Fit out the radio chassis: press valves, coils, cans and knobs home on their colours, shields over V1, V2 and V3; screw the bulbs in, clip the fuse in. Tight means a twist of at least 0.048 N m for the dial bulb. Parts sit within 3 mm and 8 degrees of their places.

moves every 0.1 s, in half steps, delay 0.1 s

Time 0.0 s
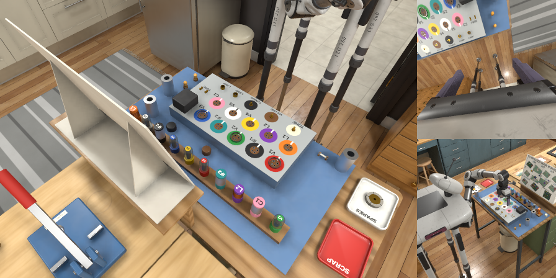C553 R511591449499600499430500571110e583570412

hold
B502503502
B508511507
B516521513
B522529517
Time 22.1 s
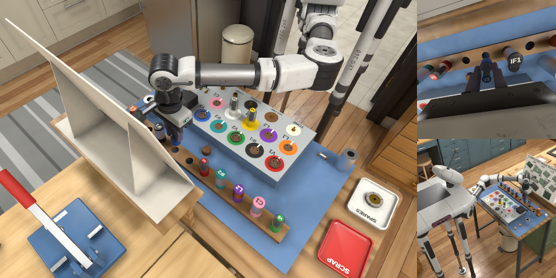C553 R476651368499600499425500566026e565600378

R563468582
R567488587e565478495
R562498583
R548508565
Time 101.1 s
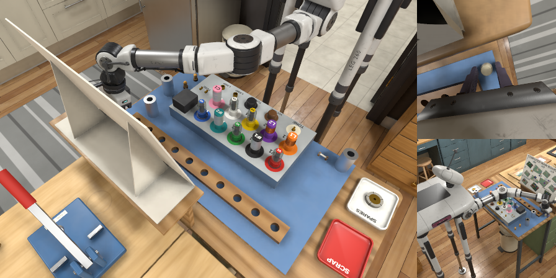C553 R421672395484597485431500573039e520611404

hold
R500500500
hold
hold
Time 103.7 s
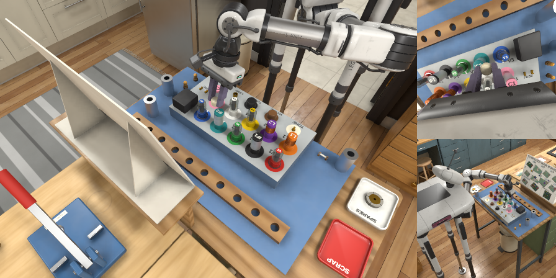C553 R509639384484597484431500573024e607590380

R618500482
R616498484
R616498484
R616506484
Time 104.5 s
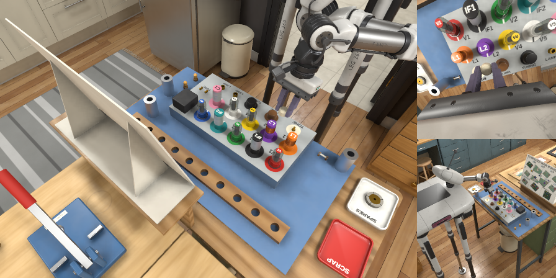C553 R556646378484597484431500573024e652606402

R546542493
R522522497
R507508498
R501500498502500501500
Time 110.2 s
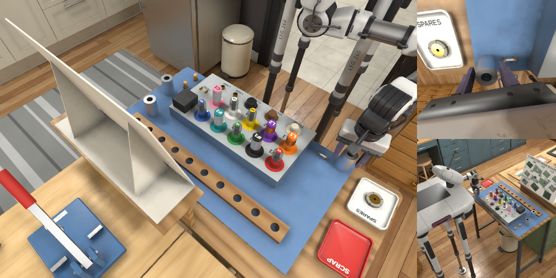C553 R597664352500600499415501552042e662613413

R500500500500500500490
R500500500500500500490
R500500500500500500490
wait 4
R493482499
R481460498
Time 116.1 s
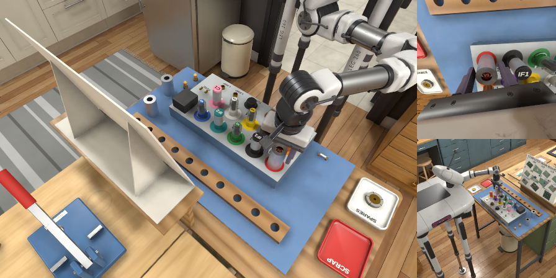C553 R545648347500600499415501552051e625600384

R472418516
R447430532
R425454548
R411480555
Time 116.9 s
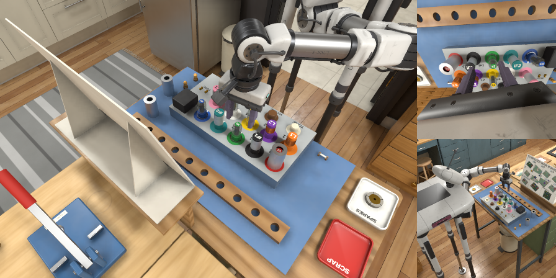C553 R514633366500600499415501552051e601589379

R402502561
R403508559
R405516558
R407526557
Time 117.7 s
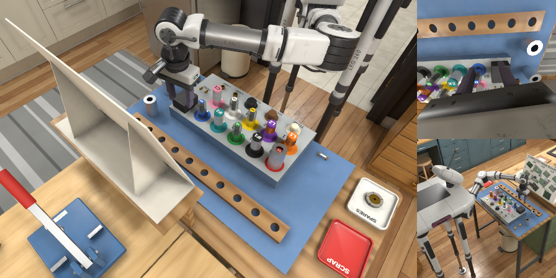C553 R474643390500600499415501552051e562592381

R411542555
R413538554
R418532550
R438522538
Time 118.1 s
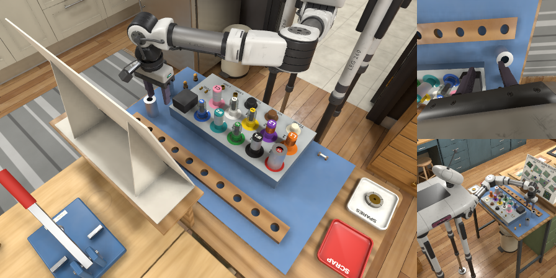C553 R455651401500600500415501552051e543597388

R460514525
R481506511
hold
hold
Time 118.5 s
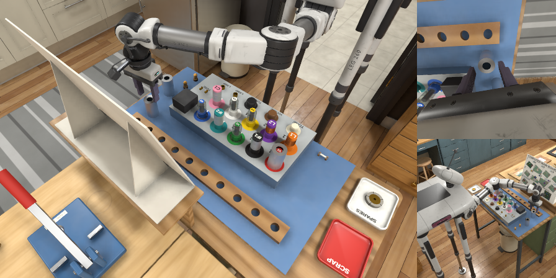C553 R450653404500600500415500552051e538598391

hold
R500514500
R499530502
R500542500
R500544500
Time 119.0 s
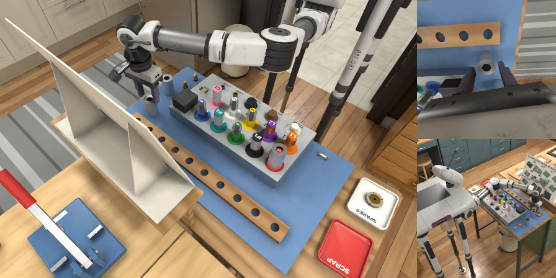C553 R450656404500600500415500552051e538599390

R500536500
R500526500
R500514500
hold
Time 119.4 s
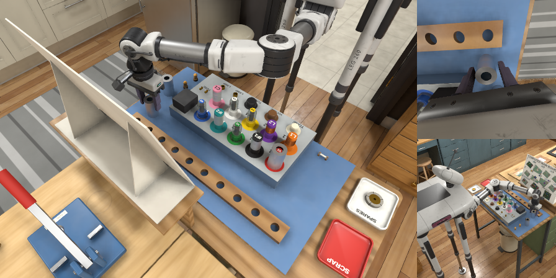C553 R450664404500600500415500552051e538603390

hold
R500498500502500501460
R500498500502500501460
R500500500500500500460
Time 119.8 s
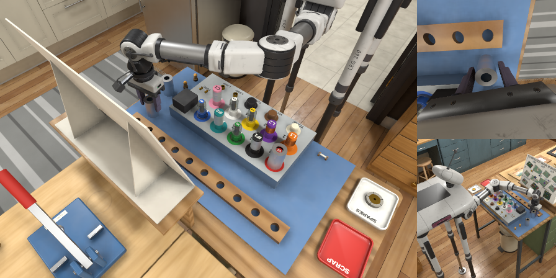C553 R450664404499600500415499552051e538603389

hold
hold
hold
hold
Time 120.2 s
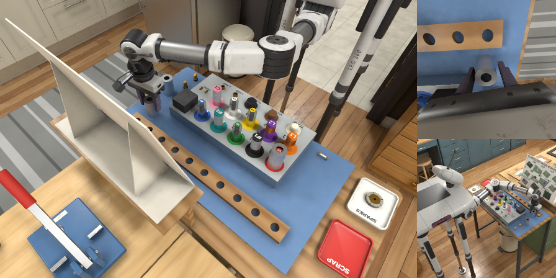C553 R450664404500600500415500552045e538603390

R500500500500500500460
R500500500500500500490
R500500500500500500490
R500500500500500500490
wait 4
R500482500
R501462498
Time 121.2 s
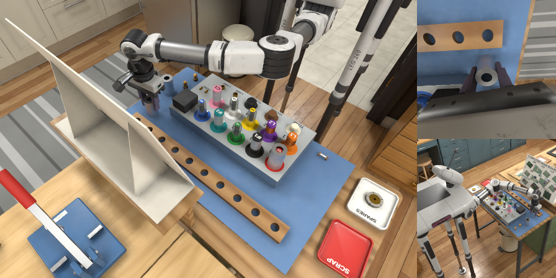C553 R450664404500600500415500552039e538603390

R505434496
R515416494
R532408485
R550414475
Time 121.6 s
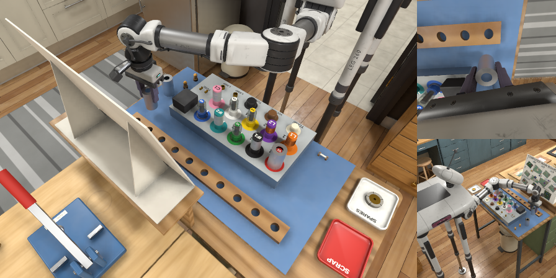C553 R452649403499600500415500552039e542595389

R564424466e562454482
R575438462
R584460457
R592480453
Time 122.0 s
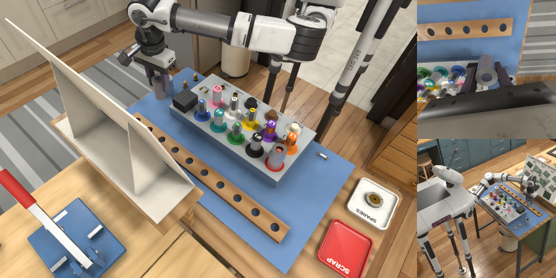C553 R466634396499600499415500552039e557587385

R595492450
R595498450
R595500450
R596500451
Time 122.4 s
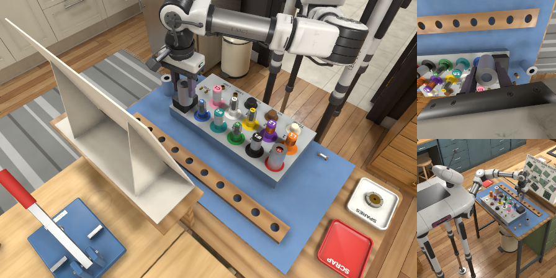C553 R487633386499600499415500552039e578587380

R596500451
R595500450
R591500452
R582500457
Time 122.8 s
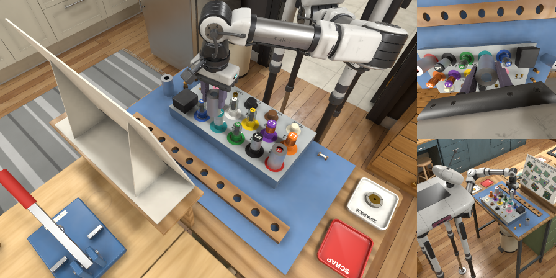C553 R507633375499600499415500552039e597589379

R562502469
R539502479
R517502491
hold
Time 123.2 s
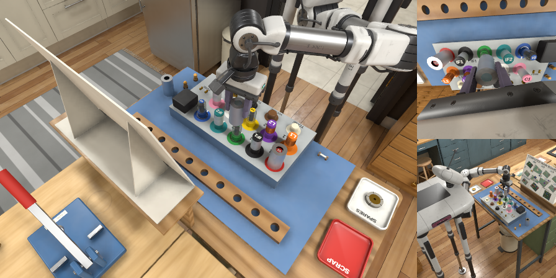C553 R519633369500600499415500552039e606590380

R500500500
hold
R500504500
R498522499
R500542497
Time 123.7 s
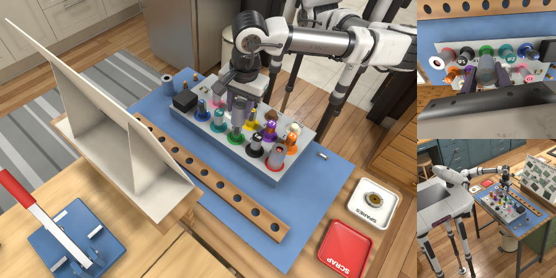C553 R519634369500600499415500552039e606591380

R501560498
R501566498e509526495
R500554500e508520496
R500538500
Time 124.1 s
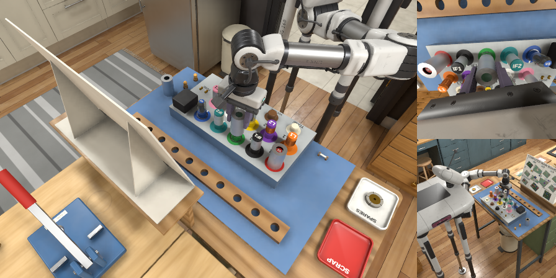C553 R519646369500600500415500552039e607596379

R500522500
R500512500
R500504503
hold
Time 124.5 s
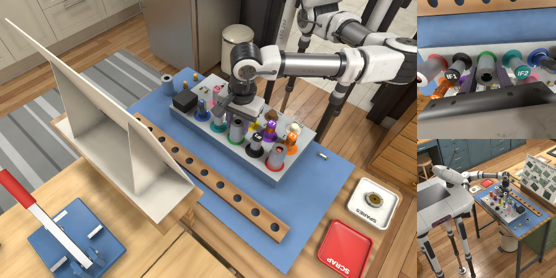C553 R519650369500600499415500552039e607598378

R499504502
R499504502
hold
hold
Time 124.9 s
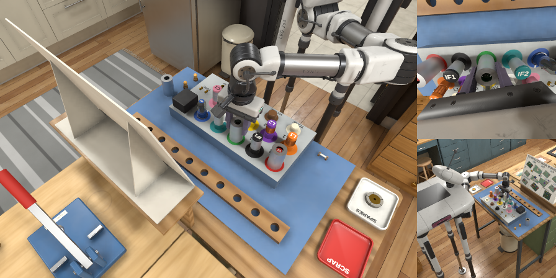C553 R519651369500600499415500552039e607598378

R500500500
hold
R500502500
R500510500
R501520498
R501526498
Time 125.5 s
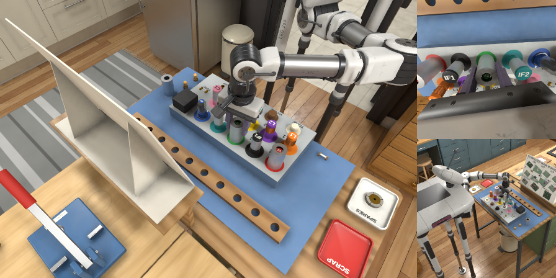C553 R519651369499600499415500552039e607598378

R501534498
hold
R500534500
R500532500
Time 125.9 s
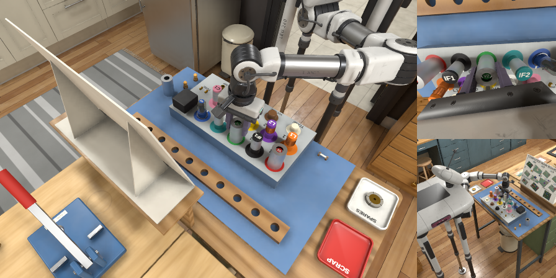C553 R519652369499600499415500552039e607599378

hold
R500530500
R500516500
R500502500503500500512
R500500500
hold
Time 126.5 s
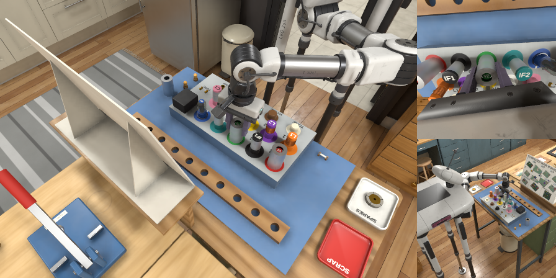C553 R519652369499600499415500552039e608599378

hold
hold
hold
hold
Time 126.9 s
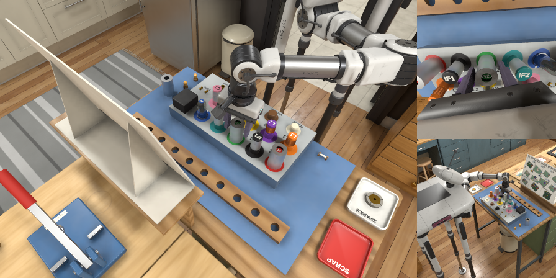C553 R519652369499600500415499552051e608599378

hold
R500480500
R499458502
R495432506
R486418515500498500500
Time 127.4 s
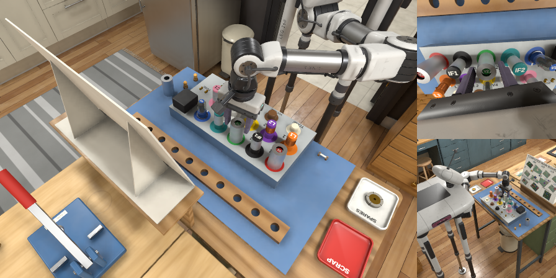C553 R519643370499600500415499552051e607595379

R467432535500494500500
R447458558500490500500
R432482571498488499500
R426494579498488499500
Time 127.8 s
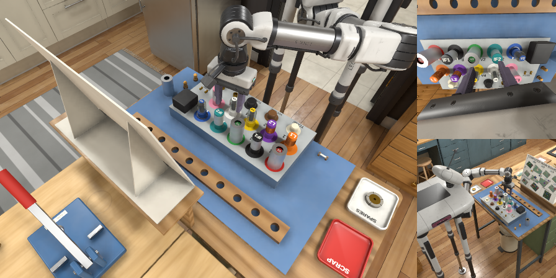C553 R508633380499600499412500547051e597588379

R422502584500486500500
R422506584502486501500
R423512582500486500500
R425522581500486500500e408514504
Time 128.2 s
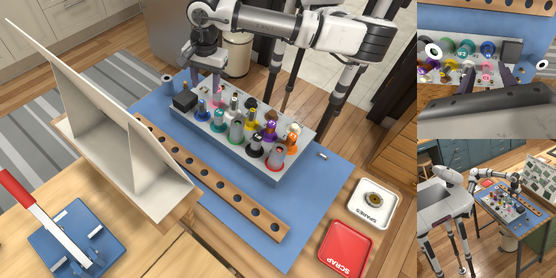C553 R494634396500600500408500539051e584585380

R426534579500488500500e408528504
R428546576502488501500
R430550574499488502500
R432550574499488502500
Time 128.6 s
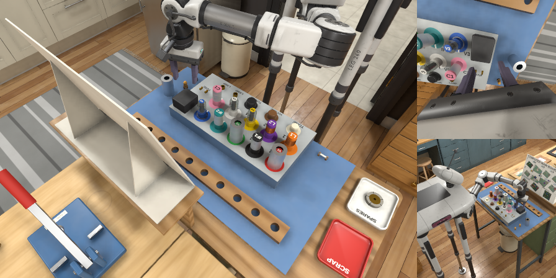C553 R478642412500600500404500530051e564588382

R432548574500488500500
R434544568502488501500
R451532553499492502500
R469520534499496502500
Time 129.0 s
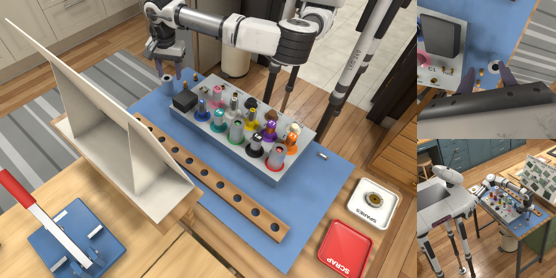C553 R463652428500600499402500521051e543592389

R485508516
hold
hold
hold
R500514500502500501500
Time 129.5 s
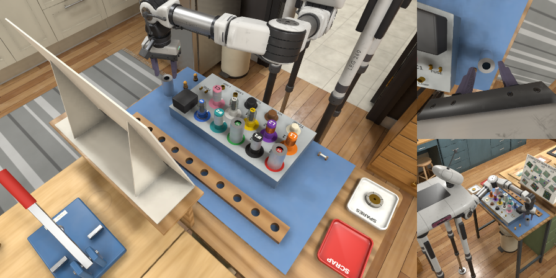C553 R461653430500600499402500520051e541593390

R500530500
R501542498
R500544500
R500536500
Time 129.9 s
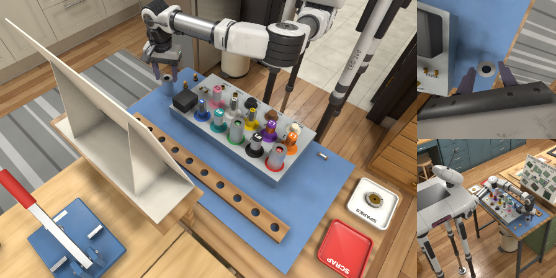C553 R461659430499600500402499520051e541597389

R500526500
hold
R500504500
hold
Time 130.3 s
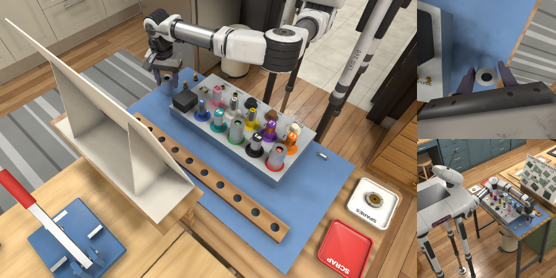C553 R461664430499600500402499520051e541598389

R500500500500500500460
R500500500500500500460
R500500500500500500460
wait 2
R500500500500500500460
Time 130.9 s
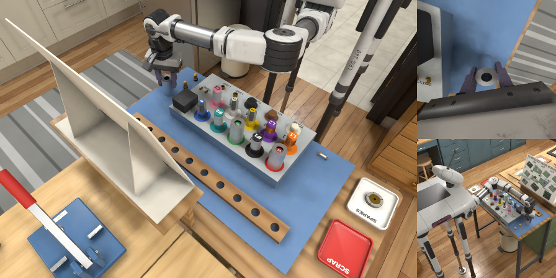C553 R461664430499600500402499520040e541598389

hold
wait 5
R501482498
R504460495
R513432483500496500500
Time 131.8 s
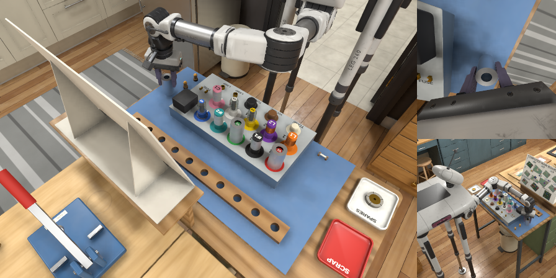C553 R462660430499600500402499520039e541596389

R525414468501492498500
R538412451501490498500
R548418441500488500500
R553426435500488500500
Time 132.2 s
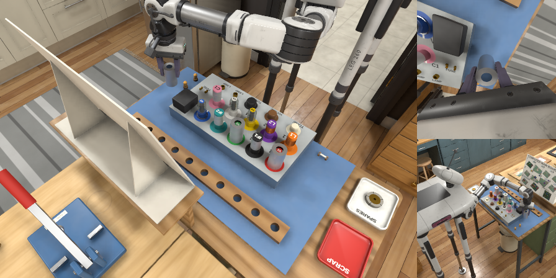C553 R468645422499600500401499515039e548590387

R557436430500488500500
R562458424501486498500
R567478418500484500500
R567494418500484500500
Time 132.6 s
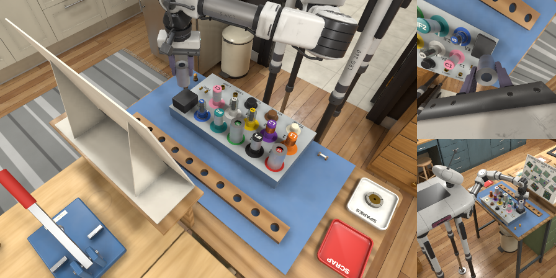C553 R482633405499600500400499503039e569584382

R562502424498484499500
R545504442500488497500
R529502462501492498500
R513502483
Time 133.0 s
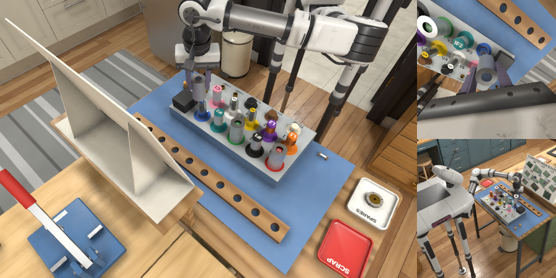C553 R493633392499600500400499494039e580586380

hold
R500500500
hold
R500504500
R500522500
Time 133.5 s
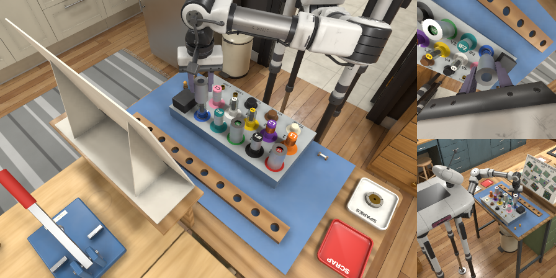C553 R493633391499600500400499494039e581586380

R500542500
R500558500
R500564500
R500554500
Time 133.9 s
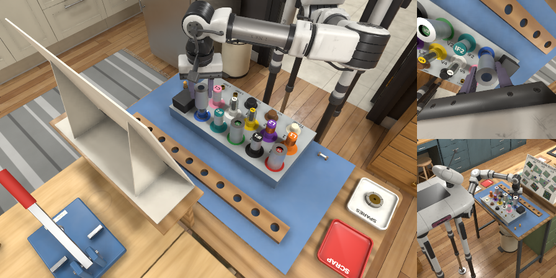C553 R493641391500600500400500494039e581589379

R500538500
R500522500
R500512500
hold
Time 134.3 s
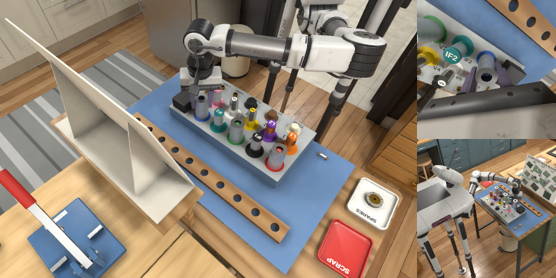C553 R493650391499600500400499494039e581593377

R502500501
R502502501
hold
R500502500
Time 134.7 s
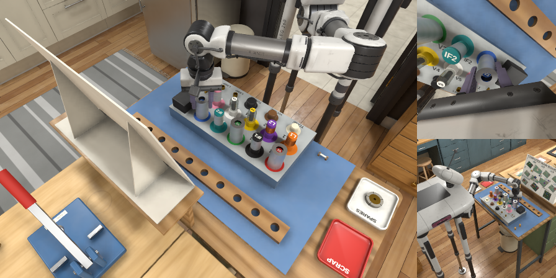C553 R493650391499600500400499494039e582594377

hold
hold
R500510500
R498520499
R498524499
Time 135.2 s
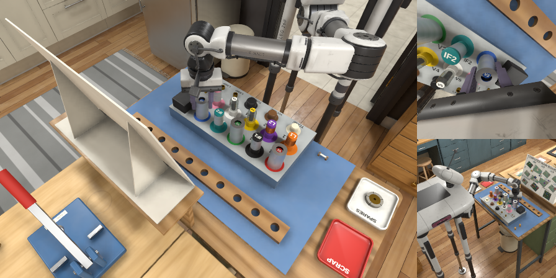C553 R493651391499600500400499494039e581594377

R498532499500500500500
R498534499
hold
hold
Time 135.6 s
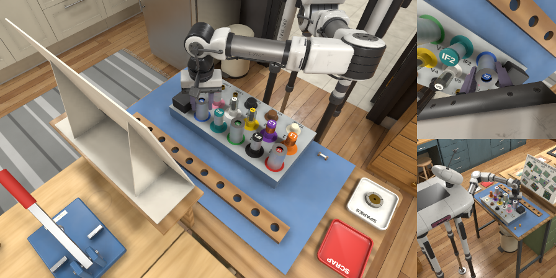C553 R493652391499600500400499495040e581595377

hold
R500514500
R500502500500500500512
R500500500
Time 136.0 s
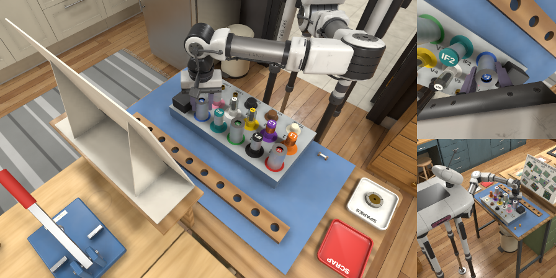C553 R493652391499600500400499494039e581594377

hold
hold
hold
hold
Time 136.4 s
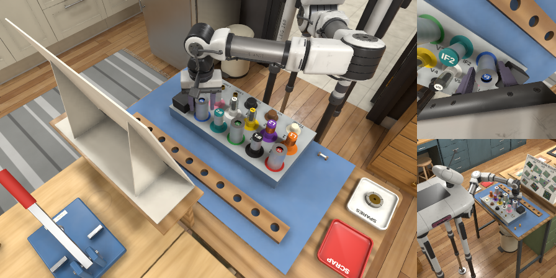C553 R493652391499600500400499494051e581594377

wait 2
R500480500
R499460502500498500500
R495436509500486500500
R494428521501472498475
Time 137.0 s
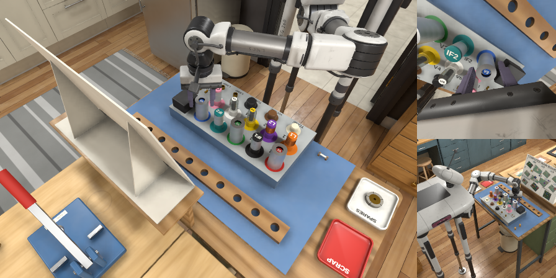C553 R493645392499600500400499490051e581590378

R487444540500446500500e479472511
R479472557500422500500e470482509
R474492569500408500500e459494507
R473498570500402500500e455496508
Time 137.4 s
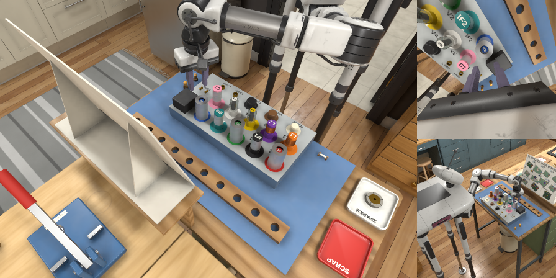C553 R489637403499600499418499443026e575586380

R474504573500400500500e454502507
R474510573500400500500e453502509
R474528569500404500500e454510507
R475548564500408500500e451524505
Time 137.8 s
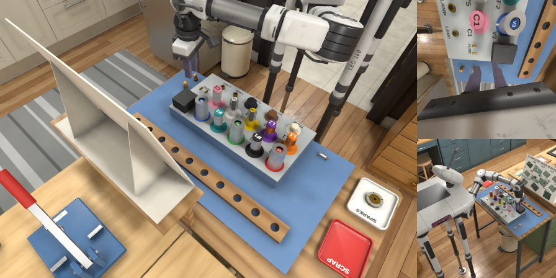C553 R484638416499600499467499405026e567586382

R479562560502414501500e455524506
R479568557502420501500e457512510
R481572556500422500500e456506514
R481572554500426500500
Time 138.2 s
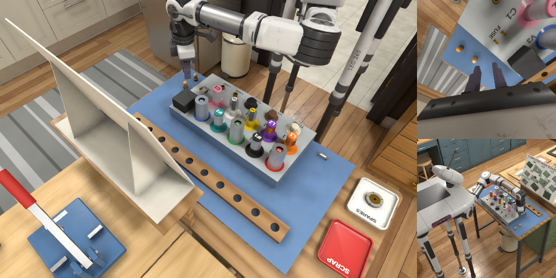C553 R479653431500600500534500406026e555589385

R484560541500442500500
R489542527500460500500
R496520515499480502500
R499506504
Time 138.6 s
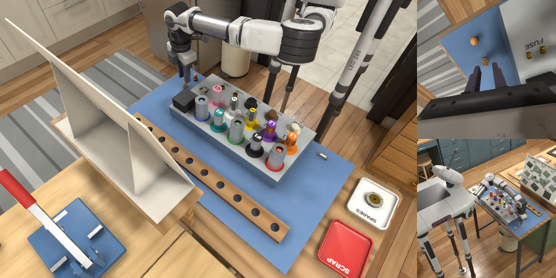C553 R476663437500600499562500421026e548591387

R500500500502498501500
hold
R500500500500500500500
R500502500
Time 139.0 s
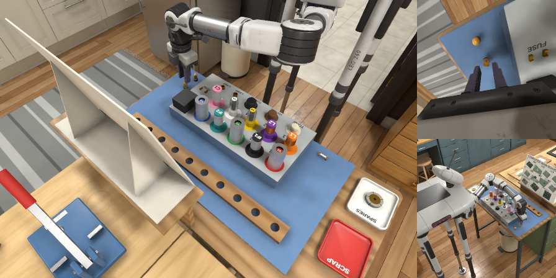C553 R476663437499600500562500422026e549591387

R500516500
R503532500
R503536500
R500528500
